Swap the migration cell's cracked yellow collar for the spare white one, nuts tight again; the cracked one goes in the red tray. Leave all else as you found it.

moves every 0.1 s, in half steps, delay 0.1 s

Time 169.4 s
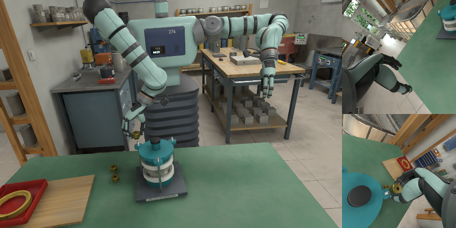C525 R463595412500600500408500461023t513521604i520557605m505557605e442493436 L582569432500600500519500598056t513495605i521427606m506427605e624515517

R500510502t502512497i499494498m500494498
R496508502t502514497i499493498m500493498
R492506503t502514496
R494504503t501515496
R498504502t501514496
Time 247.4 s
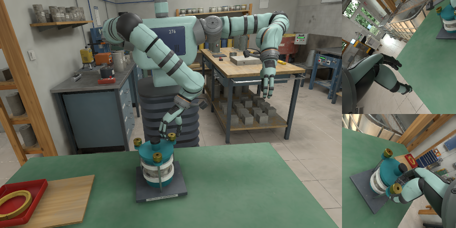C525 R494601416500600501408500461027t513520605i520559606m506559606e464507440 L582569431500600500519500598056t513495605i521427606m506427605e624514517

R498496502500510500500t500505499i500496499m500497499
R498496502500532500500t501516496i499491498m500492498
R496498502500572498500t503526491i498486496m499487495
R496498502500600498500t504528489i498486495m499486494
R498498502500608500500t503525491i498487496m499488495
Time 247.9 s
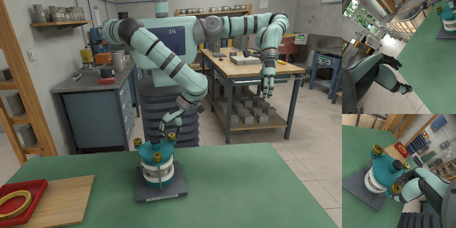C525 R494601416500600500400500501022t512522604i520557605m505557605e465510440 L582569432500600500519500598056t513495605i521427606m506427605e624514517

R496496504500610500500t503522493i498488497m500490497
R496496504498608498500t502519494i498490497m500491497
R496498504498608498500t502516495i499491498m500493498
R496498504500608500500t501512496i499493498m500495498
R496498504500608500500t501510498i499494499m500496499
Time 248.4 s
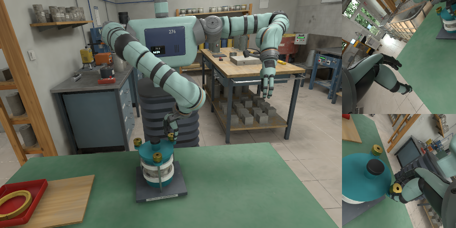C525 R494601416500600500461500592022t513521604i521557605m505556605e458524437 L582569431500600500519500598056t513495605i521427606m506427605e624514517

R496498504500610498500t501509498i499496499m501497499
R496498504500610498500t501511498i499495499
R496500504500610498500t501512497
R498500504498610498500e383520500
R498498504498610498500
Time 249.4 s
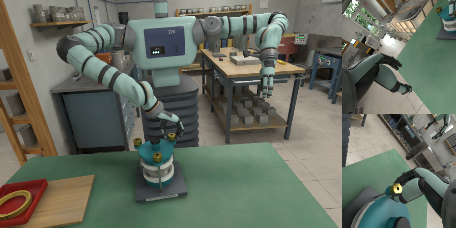C525 R494601416499600500600501503023t512522604i521557606m505557605e413521435 L582569432500600500519500598056t513495605i521427606m506427605e624514517

R505500511502546498500t503511498m500496499e629368497
R501496508500546500500t504514497m500496499e657380514
R498496502498558502500t507520494i500496499m500494498e646422527
R498494500496572502500t506519495e612454529
R498496502494582503500t505518495e586476526
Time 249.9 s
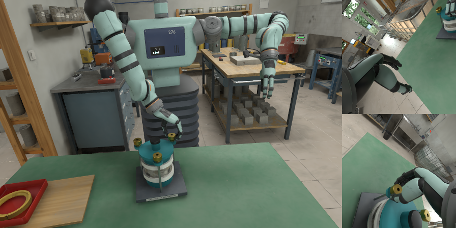C525 R495601416501600502587500451023t512520605i520555605m505556605e443492437 L582569431500600500519500598056t513495605i521427606m506427605e624514517

R498496500496594502500i499495499e573490524
R498496500498604502500t504516496e556500518
R498496500498608502500t504515496i499495499m500495499e533516506
R498496502498600504500e511530495
R496498504498558504500t503514497i499496499m501496499
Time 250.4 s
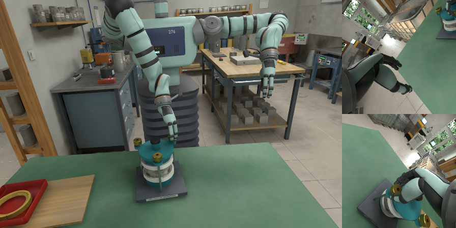C525 R495601416502600500501500400023t512521605i520555605m505557606e459492441 L582569432500600500519500598056t513495605i521427606m506427605e624514517

R496498504498516504500t503512497
Rt503511498i499496499
Rt503510498
Rt502507499i499497499m500497499e494502497
Rt500502500i500499500m500499500
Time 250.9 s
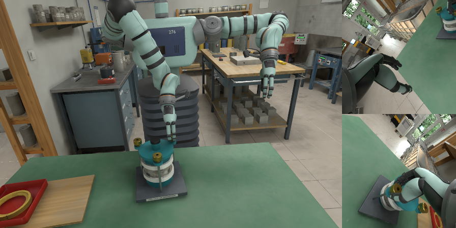C525 R494601416500600500494500400023t513521605i520557605m506558606e460493441 L582569432500600500519500598056t513495605i521427606m506427605e624514517

R498498502502488500500t500499500i499500500m500501500e470516485
R498498504502446500500t500498500i500501500m500501500e405534465
R496498502500406500500t500498500i500502500m500501500
R494498501500390498500t500497500i500502500m500502500
R494498503500386498500t500497500i500503500
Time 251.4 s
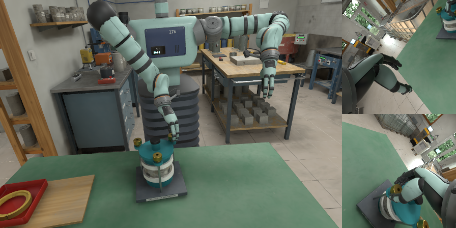C525 R495601416499600500551501414029t513518605i520559606m505560606e439497435 L582569431500600500519500598056t513495605i521427606m506427605e624514517

R496498502500388498500i500502500
R496498502500388500500t500499500
R496498502502386500500m500500499
R496498500502386500500t500501500
R494498501502388500500
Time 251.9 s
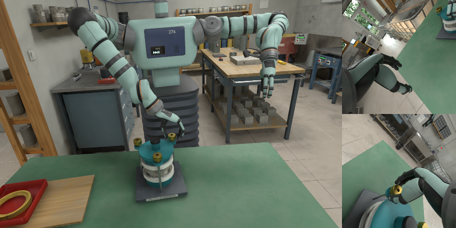C525 R495601416500600499600500504032t513517605i520561606m505562605e428503434 L582569432500600500519500598056t513495605i521427606m506427605e624514517

R494498501502388500500
R496498500500388502500
R496498502500388502500
R498496502500388502500
R500496502500388502500m500499500
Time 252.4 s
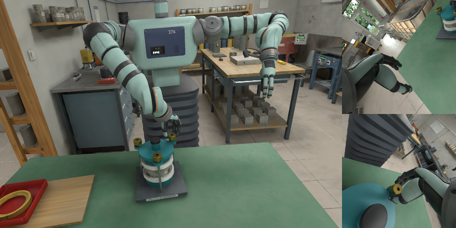C525 R494601416501600499544500590031t513517605i520561606m505562605e443514433 L582569431500600500519500598056t513495605i521427606m506427605e624514517

R500496502500386502500e595542521
R498496504500388502500e579540523
R496496504500388502500e565524525
R496496502500388502500
R496498502498388502500e544490517
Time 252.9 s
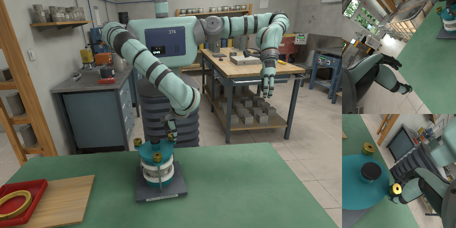C525 R494601416501600501451500587031t513517605i520561606m505561605e460521438 L582569432500600500519500598056t513495605i521427606m506427605e624514517

R498496502498388502500
R498496502498386502500
R498496502498386502500e511456505
R496496502498388502500e490462497
R498496502500400500500
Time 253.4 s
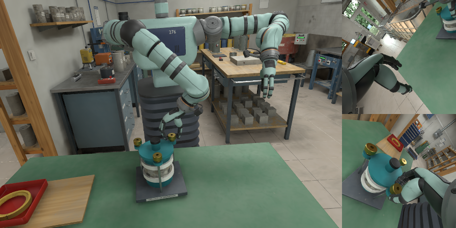C525 R494601416500600500400500497031t513517605i520561606m505561605e466512441 L583569432500600500519500598056t513495605i521427606m506427605e624514517

R498496502500442500500
hold
hold
Rt500502500i500498500
R498496502t500503500i500497500m500497500
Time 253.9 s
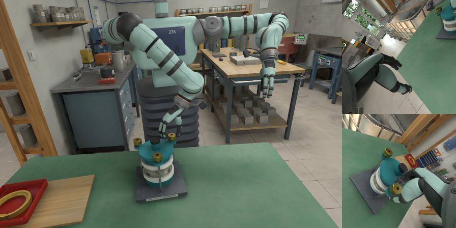C525 R494601416500600500408500461030t513518605i520561606m505561605e465507440 L582569431500600500519500598056t513495605i521427606m506427605e624514517

R496496502500502500500t500510498i500495499m500496499
R496496502500508500500t501521494i499490497m500490497
R498498502500520500500t503530488i498485495m499486494
R496498502500554500500t503531487i498484495m499486494
R496496502498590498500i498484495m499485494
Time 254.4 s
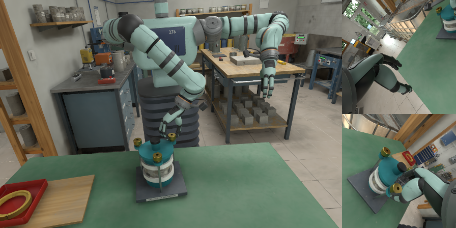C525 R494601416500600500402500482022t513523604i520557605m505557604e465510440 L582569432500600500519500598056t513495605i521427606m506427605e624514517

R496496502498608498500t504530487m500486495
R496496502500612500500t503528489i498485496m500487496
R496496504500610500500t503525490i498487496m500489496
R496498504500608498500t503521492i499489497m500491496
R496498504500608498500t502516495i499492498m500493498
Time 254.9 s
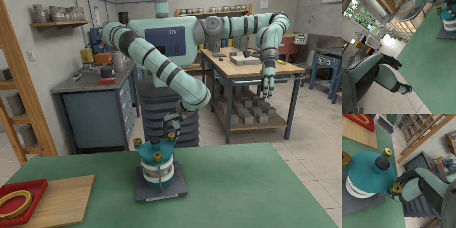C525 R495601416500600500436500577022t513523604i520557605m505557605e462522439 L582569431500600500519500598056t513495605i521427606m506427605e624514517

R496498504500610498500t501513496i499493498m500495498
R496498504498610500500t501512497i498494499m500496499
R497500506500610500500t501511497
R496500504500610498500t501513497
R496498504498610498500t501516496
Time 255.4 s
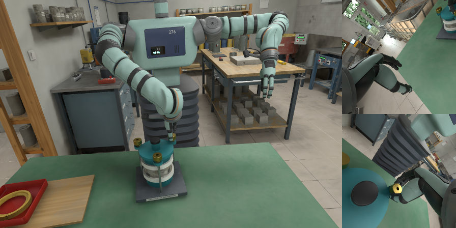C525 R494601416499600500536500593023t513521604i520557605m505556605e438526434 L582569431500600500519500598056t513495605i521427606m506427605e624514517

R498498504498610498500t502519495i499492498m500494498
R498500504500610496500
R498500504498608496500e413494514
R500500504498604498500t503517495i499493498e452456506
R501498506498588496500e507410493
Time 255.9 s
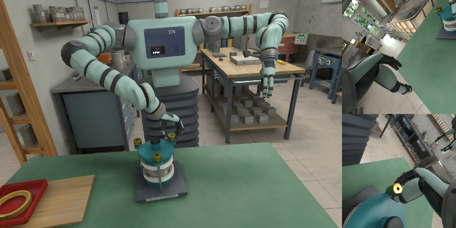C525 R494601416498600500599502515022t512522604i520557605m505557605e414521435 L582569432500600500519500598056t513495605i521427606m506427605e624514517

R505500509500568496500e575374489
R505500511502560498500e647356501
R501496506500562498500t506521494e670380520
R498494500496572500500t508522494m500493498e643426531
R498494502496580502500t507522493i499494498e602464528
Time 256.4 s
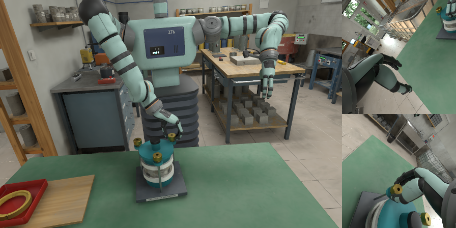C525 R495601416501600502587500451022t512521604i520555605m505557605e446491438 L582569431500600500519500598056t513495605i521427606m506427605e624514517

R498496500496588502500e579484525
R498496500496600502500t505520494e567496522
R500496500498608502500t505519494e546508513
R500496500498608502500t503518495i499494499m500494498e522526499
R498496504498580504500t503517495e503528492
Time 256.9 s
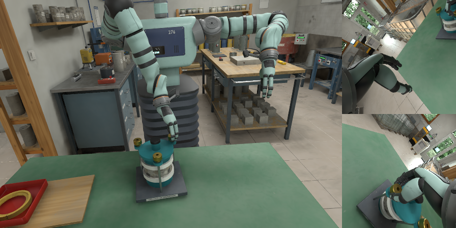C525 R494601416502600500519500402022t513521604i520556605m505557605e458490441 L582569432500600500519500598056t513495605i521427606m506427605e624514517

R498498504500534504500i499495499m500495498
Rt503515496
Rt503514497
Rt503513497i499495499
Rt501506498i499497499m500497499
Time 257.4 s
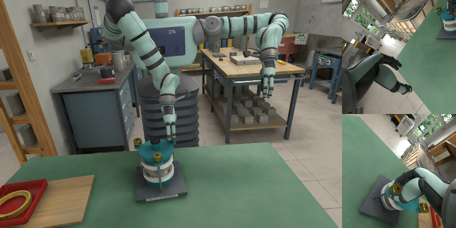C525 R494601416500600500494500400023t513522604i520557605m505558605e459493440 L582569432500600500519500598056t513495605i521427606m506427605e624514517

Rt500500499i500499500m500499500e491506495
R498498504500468500500t500499500i500501500m500501500e439524475
R498498502500422500500t500499500i500502500m500502500e389534465
R496498500500396500500t500498500i500502500m500502500
R494496503500388498500t500498500i500503500m500502500
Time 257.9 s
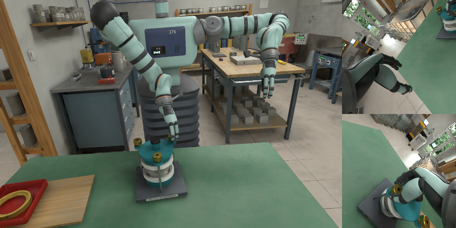C525 R495601416499600500542501409028t513519604i520559605m505560605e441498435 L582569431500600500519500598056t513495605i521427606m506427605e624514517

R495496505500388498500t500498500m500501500
R496498502500386500500
R498498502502386500500t500499500
R496498502502388500500
R494498501502386500500e491546493
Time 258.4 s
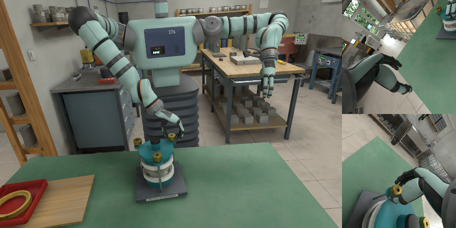C525 R495601416500600499598500483031t513517604i520561605m505561605e429500434 L582569432500600500519500598056t513495605i521427606m506427605e624514517

R496498500502386500500
R494498501500388500500t499501500
R496498502500388500500
R498496504500388502500
R498496504500388502500
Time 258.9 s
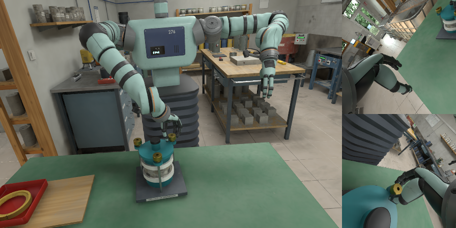C525 R494601416501600499562500579031t513517604i520561605m505561605e436512433 L582569431500600500519500598056t513495605i521427606m506427605e624514517

R500496502500388502500
R500496502500388502500e593538523
R498496504500388502500e577532525
R498496504498388502500e563516523
R498496502498388502500e553500520
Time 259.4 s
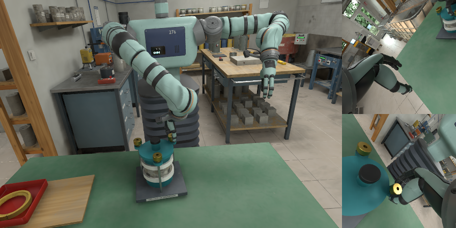C525 R495601416502600500451501587031t513517604i520561605m505561605e461521438 L582569431500600500519500598056t513495605i521427606m506427605e624514517

R496498502498386504500
R496496504498386502500
R498494502498386502500e513454507
R498496502498388502500e496464498
R498496502500390502500
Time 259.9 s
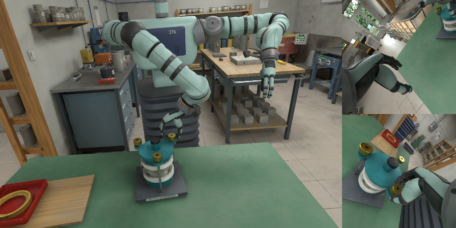C525 R494601416500600500400500508031t513517604i520561605m505561605e467513441 L583569432500600500519500598056t513495605i521427606m506427605e624514517

R498496502500418500500
R496498504500466500500
R496498502500494500500
hold
hold
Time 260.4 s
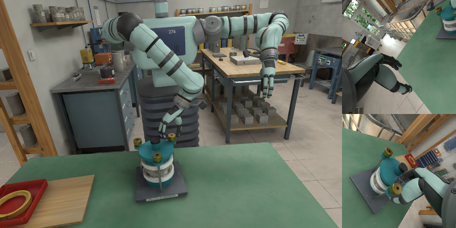C525 R494601416500600500408500461031t513517604i520561605m505561605e465507440 L582569432500600500519500598056t513495605i521427606m506427605e624514517

R498496502
Rt500503500i500496500m500497500
Rt500505500i500495500m500495500
Ri500495500m500495500
Rt500504500i500500499m501500500
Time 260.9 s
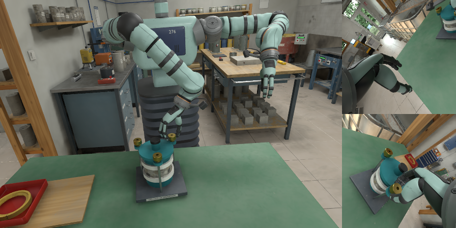C525 R494601416500600500408500461026t513520605i520558606m505558606e465507440 L582569432500600500519500598056t513495605i521427606m506427605e624514517

R498498502500504500500t501507499i499495499m500496499
R498498502500510500500t502520494i498489497m500491496
R498498502500524500500t503530487i498483495m499484493
R498498500500562500500t504531486i498483494m499484493
R496498502498594500500t504531486i498482494m499483493
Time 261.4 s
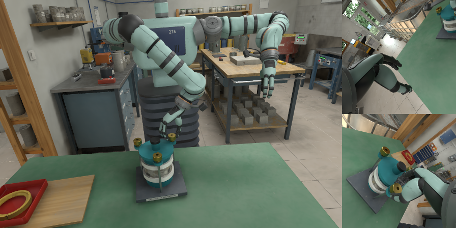C525 R495601416500600500401500486022t512523604i520557605m505557605e466510440 L582569432500600500519500598056t513495605i521427606m506427605e624514517

R496498502498606498500
R496498502500610498500
R496498502500610498500
R496498504500608498500
R496498504500608500500t505529488i496484495m499485494
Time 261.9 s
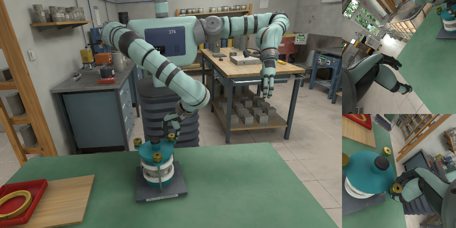C525 R494601416500600500431500572021t512523604i522556605m505557605e464521440 L582569431500600500519500598056t513495605i521427606m506427605e624514517

R496498504500608500500
R497498506498608498500t505528489i497486496m500486495
R497498506498608498500t505527489m500487495
R496500504500610498500t504527490i498487496m500488496
R496500504500610498500t504526491m500489496e383518498
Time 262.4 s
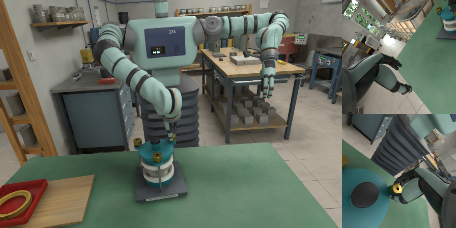C525 R494601416499600500539501592021t512521604i521556605m504556605e437526433 L582569431500600500519500598056t513495605i521427606m506427605e624514517

R498498504498608498500t504525491i497488496m500490496
R498500504498608498500t504524492i498489497
R498500504498606496500t505523492m500490496
R498498504498602496500t505525491e458448503
R501498506498586496500t505526491i498488496m500489496e511400493
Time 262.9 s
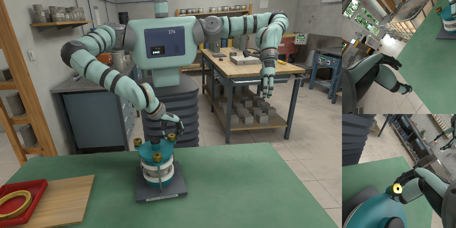C525 R494601416498600500599502513022t512521604i521556605m505556605e414521435 L582569432500600500519500598056t513495605i521427606m506427605e624514517

R505500509500568496500t505527490e587364490
R503500512502558498500t505528489i497487495m500488495e651356502
R501496508500562500500i498489497
R500494502496572502500t508529489i498490497e641432532
R498494500496580502500t508531488i498488497m500487495e594468527
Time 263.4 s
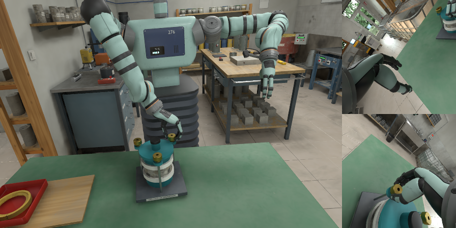C525 R495602416501600501586500449021t511521604i520554605m505556605e447491438 L582569431500600500519500598056t513495605i521427606m506427605e624514517

R496494502496590502500t507529488i498489496m500488495e573484524
R498496500496600502500t507528489i498490496e565498521
R498496500498606502500t507526491m500489496e542508511
R498496502498606502500t506525491i498490497m500490496e518524498
R498496504500574504500t505526491e507524495
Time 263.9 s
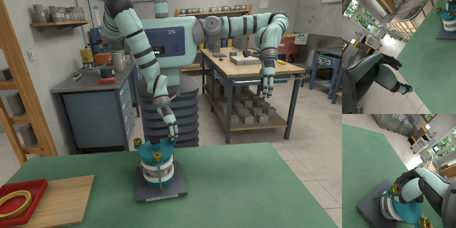C525 R494602416502600500507500400022t513521604i520555605m505556605e459492441 L582569432500600500519500598056t513495605i521427606m506427605e624514517

R496496504500530504500t505527490m500489496
hold
hold
R498496504t504523492m500489496
Rt502510497i499495498m500495498
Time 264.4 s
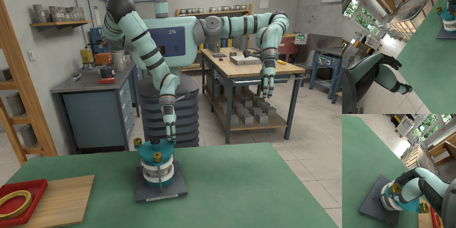C525 R494602416500600500494500400022t513522604i521556605m505557605e459493441 L582569432500600500519500598056t513495605i521427606m506427605e624514517

Rt500499500i500499500m500499500
Rt500499500i500501500m500501500
Rt500498500i500501500m500501500
Rt500498500i500502500m500502500
Rt500496500i500504500m500503500
Rt500492500i499510500m500509499
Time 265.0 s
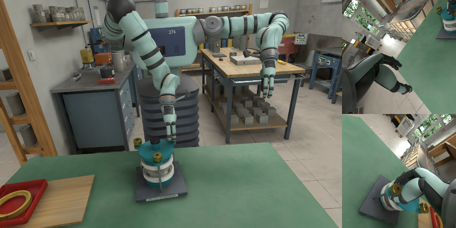C525 R494601416500600500494500400028t513519604i521559606m505560606e459493441 L582569432500600500519500598056t513495605i521427606m506427605e624514517

Rt500488500i499514500m500515499
Rm500510500
Rm500505500
Rt500497500
hold
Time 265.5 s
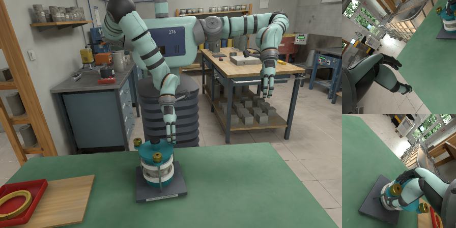C525 R494601416500600500494500400054t513506604i520573606m505573605e459493441 L582569432500600500519500598056t513495605i521427606m506427605e624514517

hold
hold
R498484502500498500500e481496494
R496466500500494500500e463490490
R486462500500472500500e430486484
R474468499500442500500
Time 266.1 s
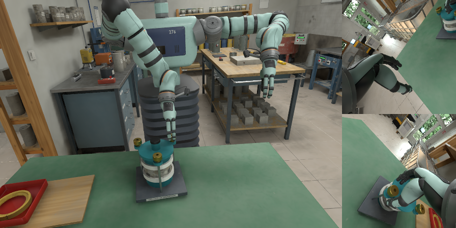C525 R494596416500600500504500400055t513506604i520573606m505573605e450491439 L583569432500600500519500598056t513495605i521427606m506427605e624514517

R457478497502418500500
R445486494502404500500
R443492495500400498500e384496506
R441496497502398498500e397504512
R441498497502396500500
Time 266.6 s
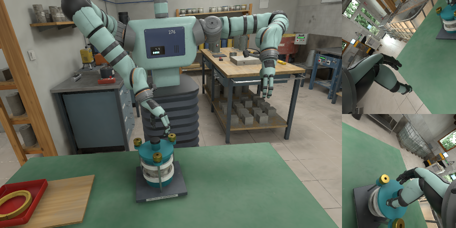C525 R481593414500600500580500440055t513506604i520573606m505573605e420489438 L582569432500600500519500598056t513495605i521427606m506427605e624514517

R439500495500396502500
R439500495500398502500
R439500495502400502500
R447500496504416500500
R461502497504438500500
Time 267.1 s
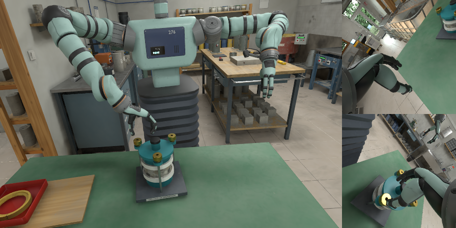C525 R466593412500600499596500528055t513506604i520573606m505573605e405499440 L582569431500600500519500598056t513495605i521427606m506427605e624514517

R478500499502462502500
R492498501500484502500
hold
R498498504500498500500
R496498502
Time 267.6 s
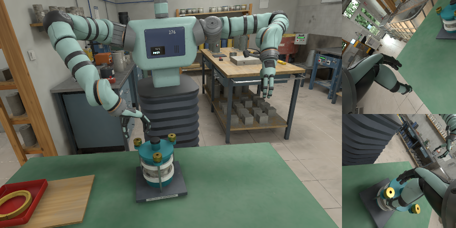C525 R463593412500600500589500545055t513506604i520573606m505573605e406501439 L582569432500600500519500598056t513495605i521427606m506427605e624514517

hold
hold
hold
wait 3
R500514502t500506500i500496500m500494500
R500530500t500512500i500490500m500489500
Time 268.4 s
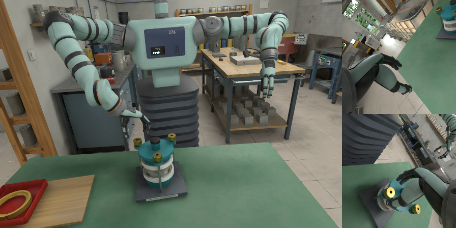C525 R463593412500600500589500545055t513506604i520573606m505573605e406501439 L582569432500600500519500598056t513495605i521427606m506427605e624514517

R500532500t500512500i500489500m500488500
R498526502t500511500i500489500m500488500
R498514502t500510500i500489500m500495500
R498506502t500503500i500494500m500495500
Rt500503499i500497499m500497499
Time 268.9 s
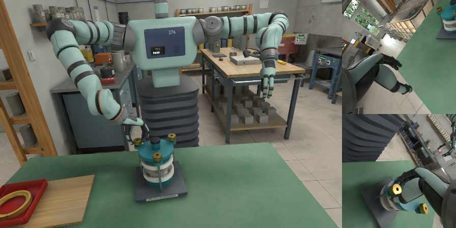C525 R463601412500600500589500545025t513520605i520557606m505558605e408507437 L582569431500600500519500598056t513495605i521427606m506427605e624514517

Rt501516495i499493497m500491497
Rt503528489i498487495m499486494
Rt503531487i498486495m499485493
Rt503531487i498485495m499484493
hold
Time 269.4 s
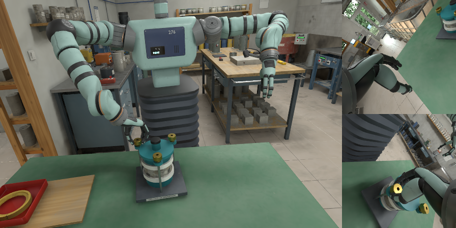C525 R463601412500600500589500545021t513522604i520556605m504556605e408508437 L582569431500600500519500598056t513495605i521427606m506427605e624514517

hold
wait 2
R500496502500502500500
R500496502500508500500t501528489i498486496m501486494
R500498502500518500500t500521493i498489497m501489496
R500498504500536500500
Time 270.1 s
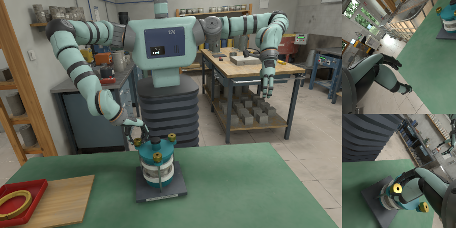C525 R463601412500600500592500539022t513521604i521555605m505556605e407507438 L582569431500600500519500598056t513495605i521427606m506427605e624514517

R498498504500558500500i498490497
R500498502498584500500t502521493i498491497m500489496
R500498500498604500500t503524492i498490497m500488495
R500496500500614498500t504527490i498489497m499486495
R500496500500616498500t504530488i498487496m499485494
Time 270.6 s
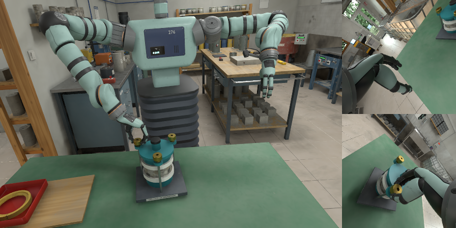C525 R463601412500600500595500468022t512521604i520555605m506556605e402501441 L582569432500600500519500598056t513495605i521427606m506427605e624514517

R502496500498616500500e517502492
R500498500498614500500
R500498500500614500500t504528489i499489496m499486494
R500498502500606502500e536542480
R500496502498566502500t504526491i498490497m499487495
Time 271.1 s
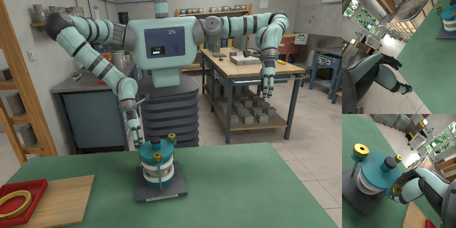C525 R463601411500600500504500400022t512521604i521554605m506556605e409505437 L582569432500600500519500598056t513495605i521427606m506427605e624514517

Rt504525491i498490497
hold
R498498502500500500500
Rt504524492i498490497
Rt503518495i499493498m499490496
